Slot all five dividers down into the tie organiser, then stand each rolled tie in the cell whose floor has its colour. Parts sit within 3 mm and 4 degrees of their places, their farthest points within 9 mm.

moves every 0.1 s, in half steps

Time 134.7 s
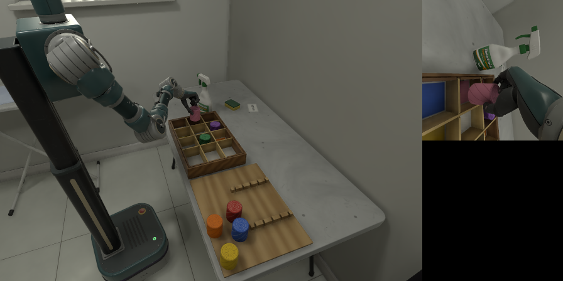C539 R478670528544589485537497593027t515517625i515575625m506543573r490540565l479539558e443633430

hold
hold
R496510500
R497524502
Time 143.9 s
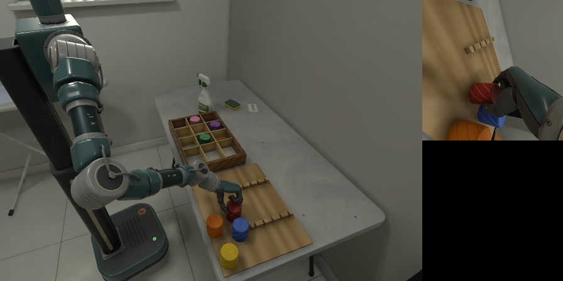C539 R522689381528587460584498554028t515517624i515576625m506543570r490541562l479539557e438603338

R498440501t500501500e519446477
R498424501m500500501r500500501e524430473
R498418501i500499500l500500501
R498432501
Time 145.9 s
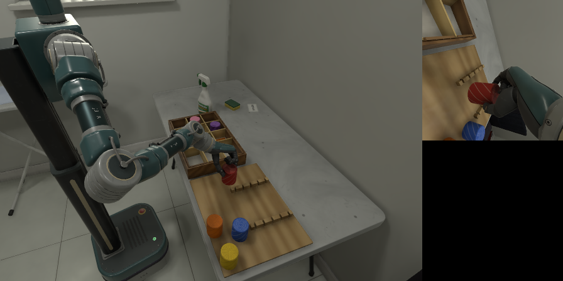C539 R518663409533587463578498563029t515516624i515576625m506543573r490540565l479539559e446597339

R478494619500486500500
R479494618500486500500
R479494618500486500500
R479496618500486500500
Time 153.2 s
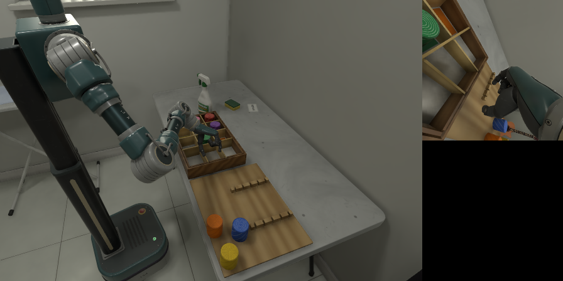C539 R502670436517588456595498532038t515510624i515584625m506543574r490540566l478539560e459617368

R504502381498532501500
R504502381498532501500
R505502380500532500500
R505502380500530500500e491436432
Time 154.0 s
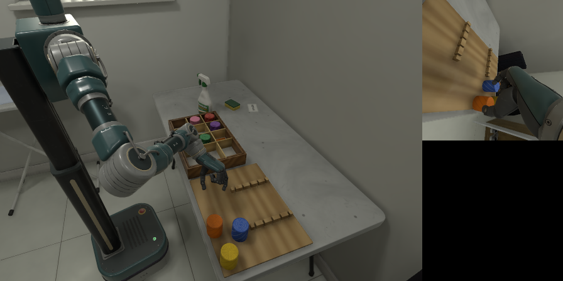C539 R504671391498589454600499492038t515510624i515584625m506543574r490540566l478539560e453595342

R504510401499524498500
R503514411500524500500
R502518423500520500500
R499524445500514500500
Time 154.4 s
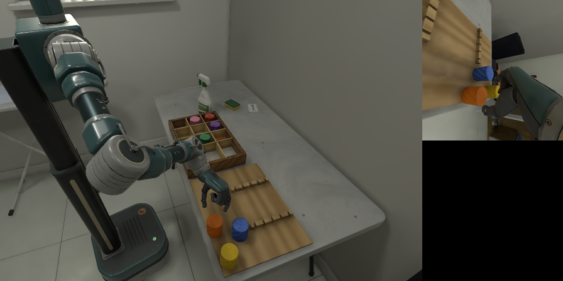C539 R505675370489589455597499474038t515510624i515584625m506543574r490540566l478539560e453586337

R498526469500508500500
R497520490
R497510499
hold
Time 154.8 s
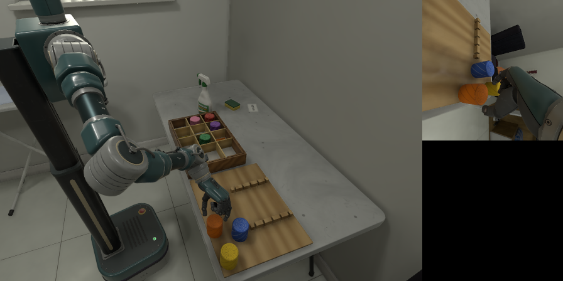C539 R505679366488589456596499471038t515510624i515584625m506543574r490540566l478539560e452587336

hold
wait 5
R498506504t500495500i500505500
R495514503
R495524503
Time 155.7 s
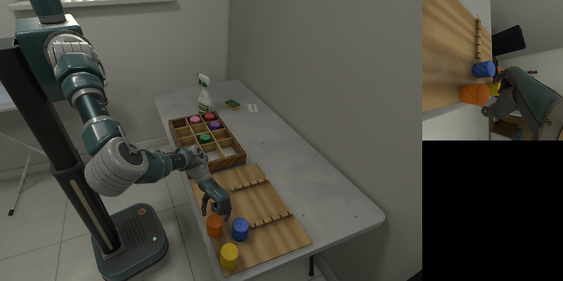C539 R505680367488589456596499471044t515507624i515587625m506543574r490540566l478539560e451589337

R496528500t500498500
R498532501i500501500
R498532501
R498528501
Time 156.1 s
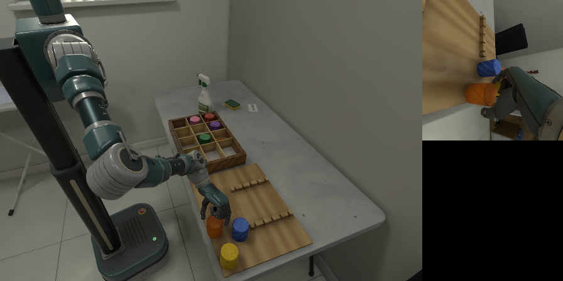C539 R505687367488589456596499471046t515504624i515589625m506543574r490540566l478539560e450594339

R497522502e500514509
R497512502
hold
hold
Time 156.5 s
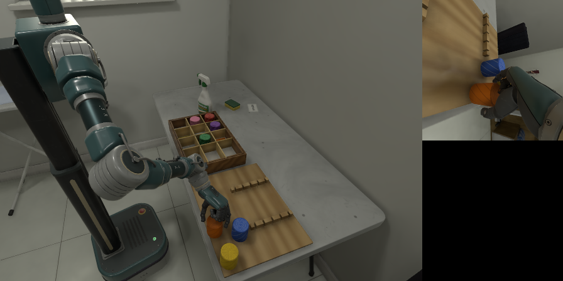C539 R504690367488589456596499471047t515504624i515589625m506543574r490540566l478539560e450596340

hold
Rt500505500i500494500
R499500498t500511500i500488500
Rt500511500
R498500501t500502500i500497500r500500499l500500499
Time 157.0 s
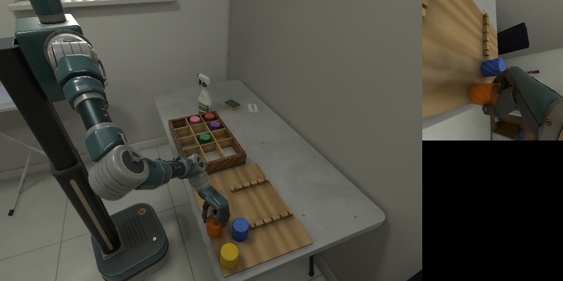C539 R505690366488589456596499471033t515513625i515579625m506543574r490540566l478539560e450596340

Rt500499500i500499500r499500500l501500500
Rt500502500i500498500
Rr500500501
Rt500505500
Rt500503500i500497500r500500499l500500499
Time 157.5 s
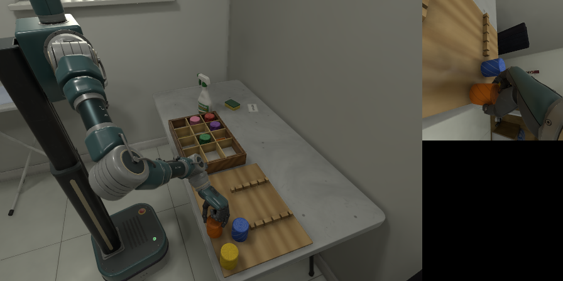C539 R504690367488589456596499471032t515514625i515578625m506543574r490540566l479539560e450596340

Ri500496500m500500498r500501498l500500498
hold
Rt500503500m500500498r500501498l500500498
Ri500497500m500500498r500500498
R497498499
R497492499i500497500
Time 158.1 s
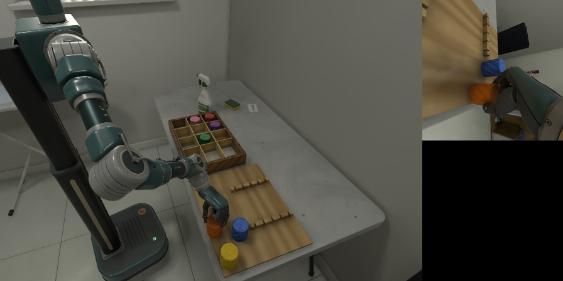C539 R504690367488589456596499471029t515515625i515576625m506543571r490541563l479539557e450596340

R498482501
R498460501m500500501
R498442501r500500501l500500501
R498424501
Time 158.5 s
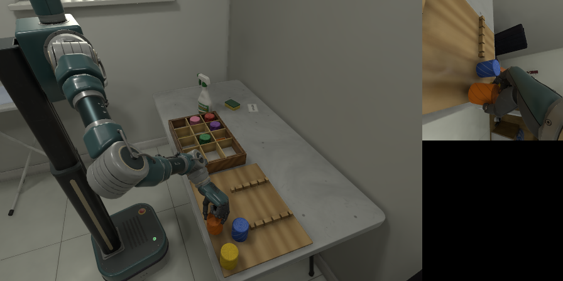C539 R505683367488589456596498471028t515516625i515575626m506543571r490540563l478539557e451591338

R497418502m500500501
R498430501r500500501
R498454501m500500501l501500501
R498478501
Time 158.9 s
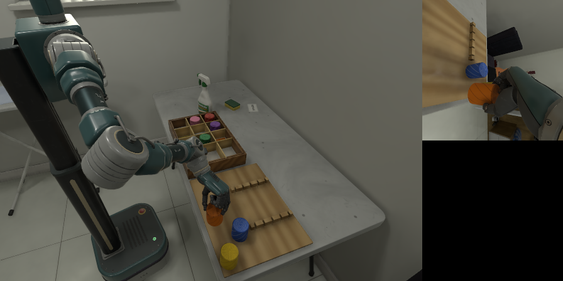C539 R504670367488589456596498471028t515516625i515575626m506543572r490540564l478539558e454579335

hold
hold
Rm500501501
hold
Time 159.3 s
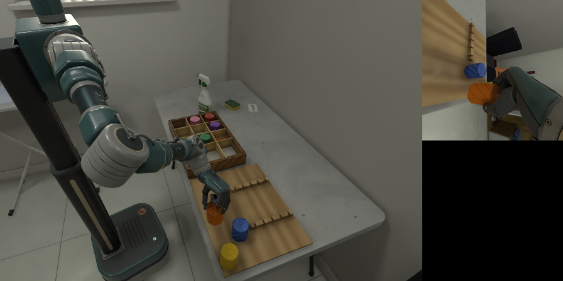C539 R505669367488589456596499471028t515516625i515575626m506543572r490540564l479539558e454578335

Rr500500501
hold
hold
R498494504
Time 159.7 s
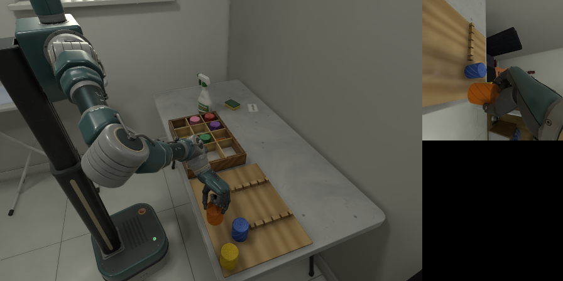C539 R505669367488589456596499471028t515516625i515575626m506544573r490540565l479539558e454578335

R498486513500496500500
R499480526500492500500
R501478546500486500500
R500478569500478500500
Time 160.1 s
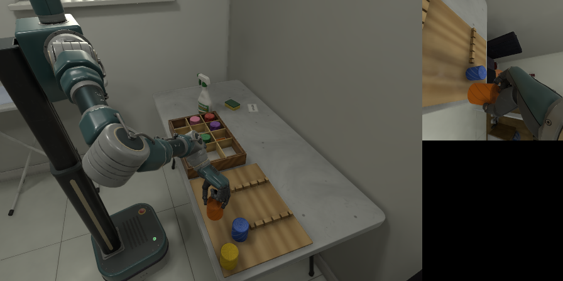C539 R505666371490589455597499476028t515516625i515575626m506544573r490540565l479539559e454579335

R502480589499472498500
R502486605500466500500
R504490613500462500500
R505492614500460500500
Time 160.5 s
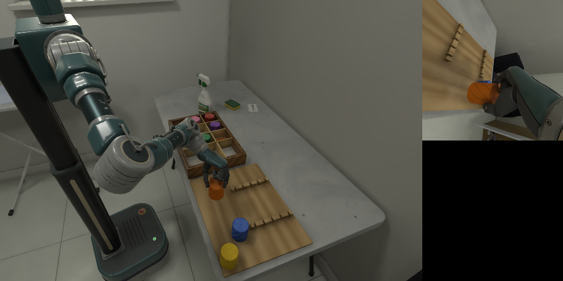C539 R506663391500589454600499498028t515516625i515575626m506544573r490540565l479539559e455591340

R504494617500462500500
R504496617500462500500e516556548
R503498615500460500500e520548551
R503498615502460499500e520542551
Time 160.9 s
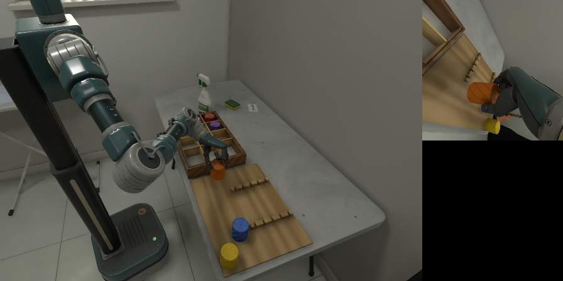C539 R508662414513588455597499525028t515516625i515575626m506544573r490540565l479539559e458603350

R503498615502462499500e518540556
R503498615502462499500
R503500615500460500500
R502502614500460500500
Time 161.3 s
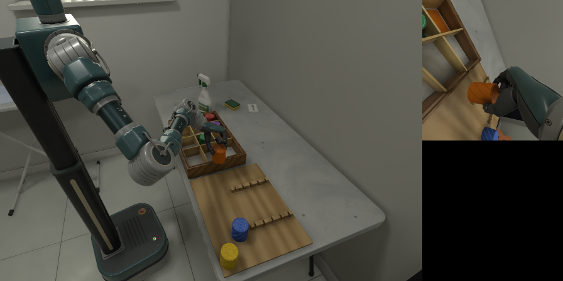C539 R510662437524588460587499550028t515516625i515575626m506544573r490540565l479539559e461611363

R505500614502460499500
R505502614502462499500
R504502613502462499500
R503504611500462500500e525508564
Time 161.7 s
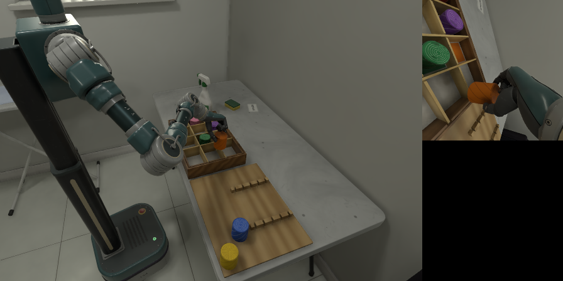C539 R512663461534588468570498571028t515516625i515575626m506544573r490540565l479539559e465616376

R506504607500462500500e524502562
R504508601502464499500e521502562
R502510593502468499500e516502557
R502514581502472499500
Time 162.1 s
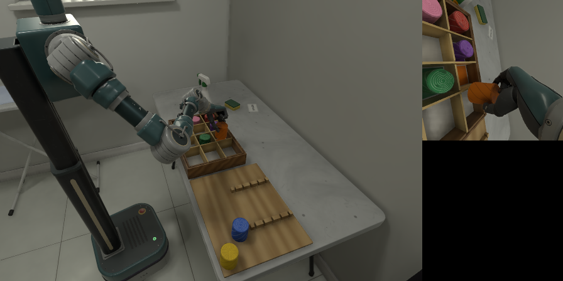C539 R513665481542588477551498586028t515516625i515575626m506544573r490540565l479539559e470617389

R503516570503476501500
R502520552500482500500
R499520535500488500500
R499516519500492500500
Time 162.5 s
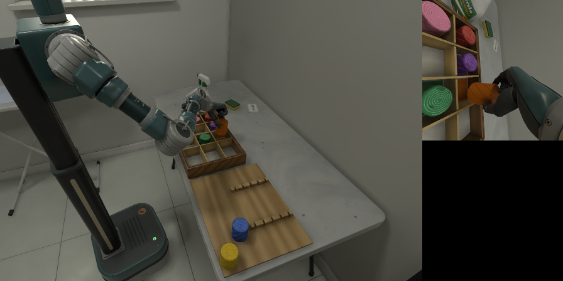C539 R514668492544588482540499592028t515516625i515575626m506544573r490540565l479539559e471617397

R497510506
hold
hold
R498500501
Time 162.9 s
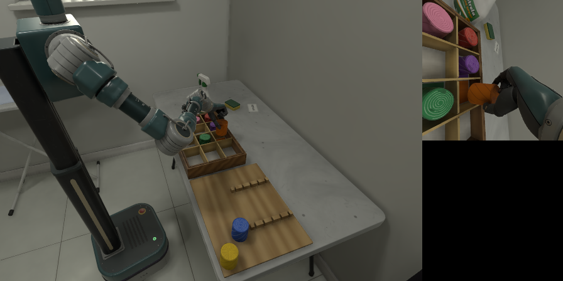C539 R514670494544588484537498593028t515516625i515575626m506544573r490540565l479539559e471618398

hold
hold
hold
hold
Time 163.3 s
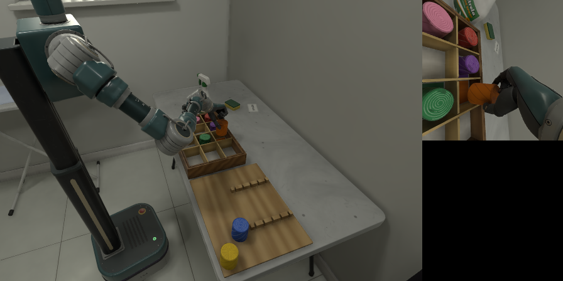C539 R514670494544588484537498593028t515516625i515575626m506544573r490540565l479539559e470618398

hold
hold
hold
hold
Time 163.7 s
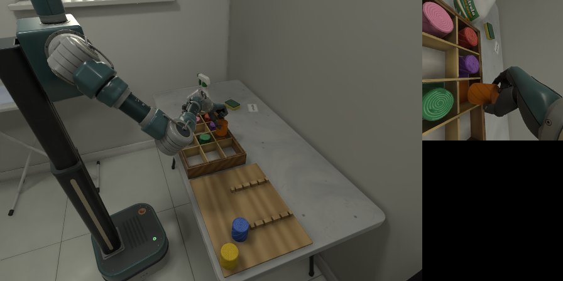C539 R514670494544588484537498593028t515516625i515575626m506544573r490540565l479539559e470618398

hold
hold
R497508499
R497522499
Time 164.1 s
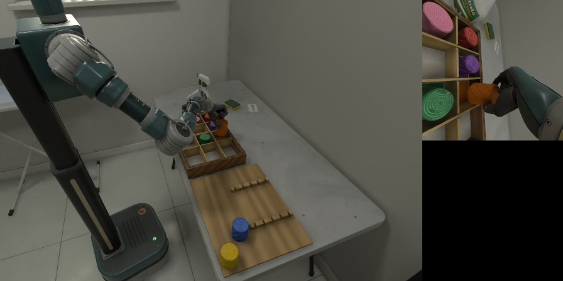C539 R515671494544588484537498593028t515516625i515575626m506544573r490540565l479539559e470618398

R496542498
R496552500
R496560500
R498556501
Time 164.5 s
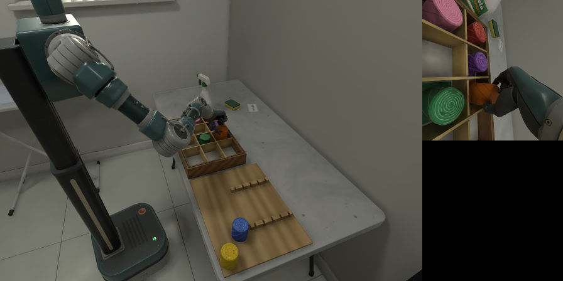C539 R514681494544588484537499593028t515516625i515575626m506544573r490540565l479539559e467621400

R498544501
R497528499
R497512499502500499500
hold
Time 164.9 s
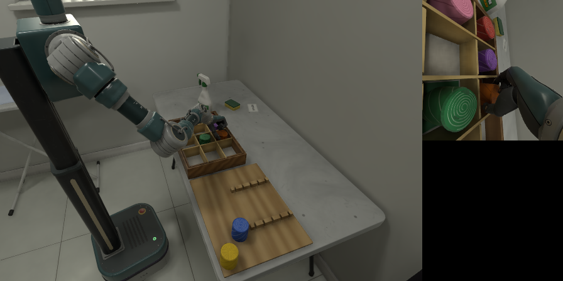C539 R514687494544588484537499593028t515516625i515575626m506544573r490540565l479539559e465623401

hold
hold
Rt500500499i500501500
Rt500496500i500506500m500500501l500500501
R497498499t500494500i500508500r500500501
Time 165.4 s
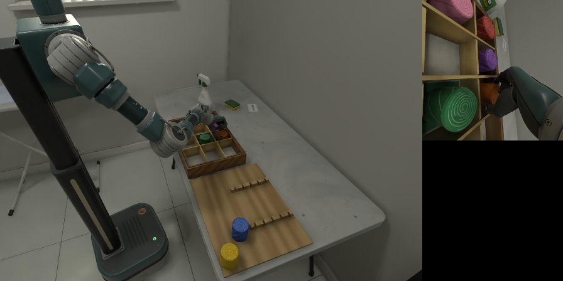C539 R514687494544588484537498593032t515514624i515578626m506544573r490540565l479539559e465623401

Rt500494500i500507500
Rt500497500
hold
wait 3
R497488502
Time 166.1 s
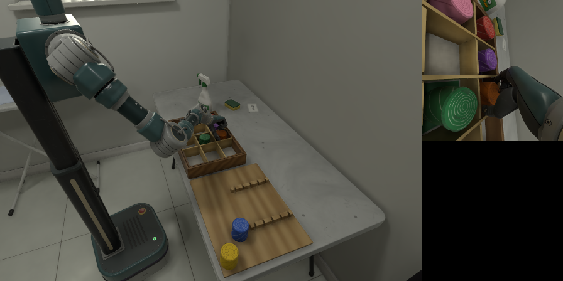C539 R514687493544588484537498593039t515510625i515584626m506544574r490540566l479539559e465623401

R497472499
R500452496500502500500e517482486
R500442484500504500500e519478477
R502442462500512500500e513482463
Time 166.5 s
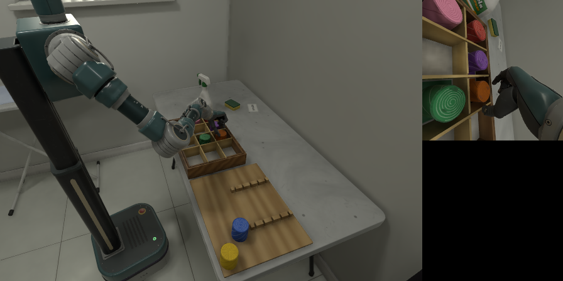C539 R515678491544588484539498592039t515510625i515584626m506544574r490540566l479539559e468620398

R505454435499518498500e504488447
R506466414499524498500
R508476401500528500500
R508486392498532501500
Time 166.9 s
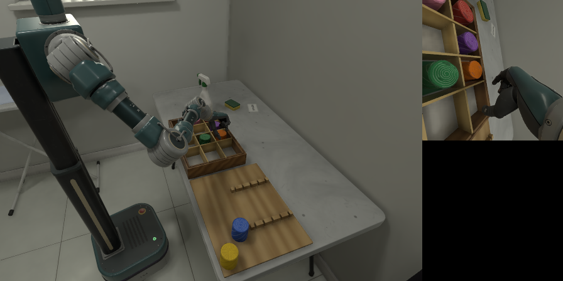C539 R516672474541588477554497584039t515510625i515584626m506544574r490540566l479539559e467618386

R510490388498532501500
R511492386499534498500
R510494384499534498500e487474429
R508496385498534501500
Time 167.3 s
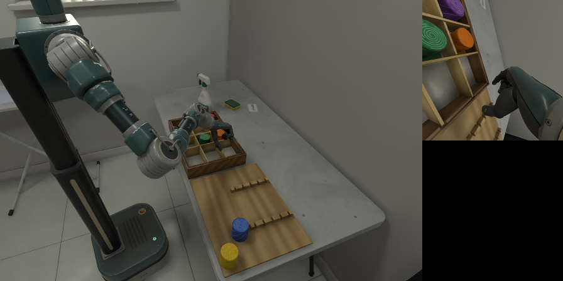C539 R518670450534588468572498569039t515510625i515584626m506544574r490540566l479539559e464615371

R511496386498532501500
R511498386500532500500
R510498384499532498500
R510498384499534498500
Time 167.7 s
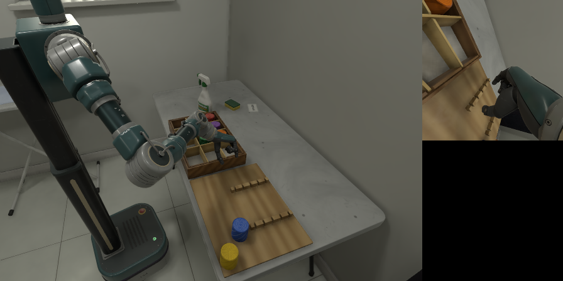C539 R521670426526588461586498552039t515510625i515584626m506544574r490540566l479539559e461608358

R510498384498534501500
R512500383498534501500e492450449
R512500383500534500500
R512502383499532498500
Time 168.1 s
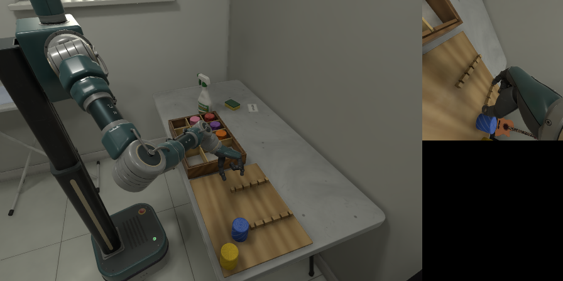C539 R523671403516589456595498530039t515510625i515584626m506544574r490540566l479539559e458598347

R510502384499532498500
R509504387498532501500
R510504391498532501500
R511508397500530500500
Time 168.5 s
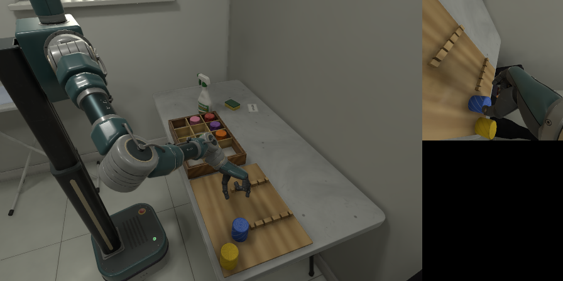C539 R525672380505588453600499509039t515510625i515584626m506544574r490540566l479539559e456589340

R509510406500528500500
R506516418500522500500
R505522433499518498500
R500528459499512498500
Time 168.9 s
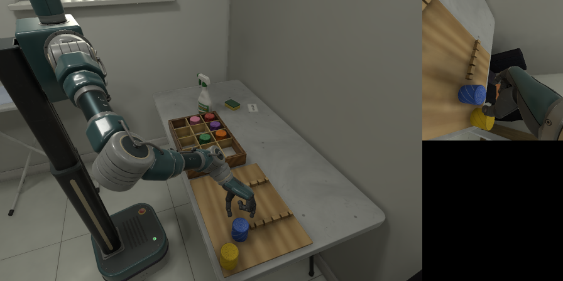C539 R527676364499588453600498493039t515510625i515584626m506544574r490540566l479539559e455585338

R497526483
R497516499
R498504501498500501500
hold
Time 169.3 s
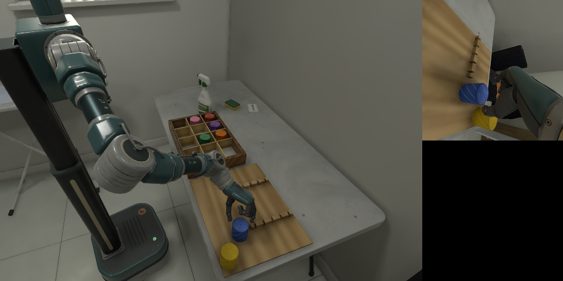C539 R527679363498588453600499492039t515510625i515584626m506544574r490540566l479539559e455588339

hold
hold
R498506501t500495500i500505500
R499514498502498499500
R499524498
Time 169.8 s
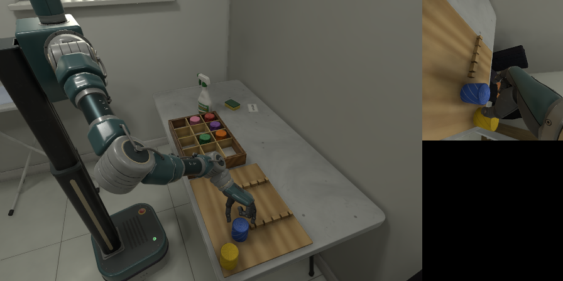C539 R527680363498588453600499493044t515507625i515588626m506544574r490540566l479539559e455589339

R499526498
R497532502
R498530501e501522513
R498528501
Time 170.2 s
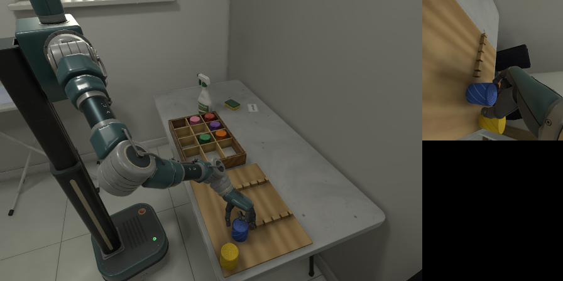C539 R527687363498588453600498493046t515505625i515589626m506544574r490540566l479539559e454594341

R498522501
R496514500
hold
hold
hold
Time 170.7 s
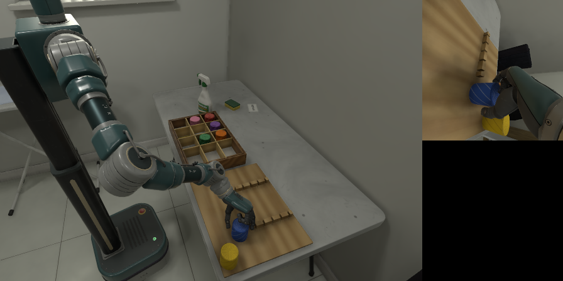C539 R527690363498588453600498493046t515505625i515589626m506544574r490540566l479539559e454596342

Rt500502500i500499500
R498500501t500508500i500493500
Rt500511500i500489500
Rt500505500i500495500
Rt500502500m500500499r500500499l500500499
Rt500502500i500498500m500500498r500500498l500500498
